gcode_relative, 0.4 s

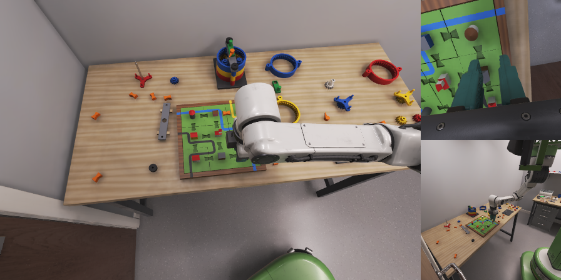R 637 -15 101, 0 0 -100, -91 42 0, 24. Base. Head -30 65. Camera 495 165 646, 37 -21 -91, -50 -87 0

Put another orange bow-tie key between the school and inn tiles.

G91 G1 X-24.2 Y-73.4 Z-5.9 A-1.2 B0.5 C-9.4 S33.9
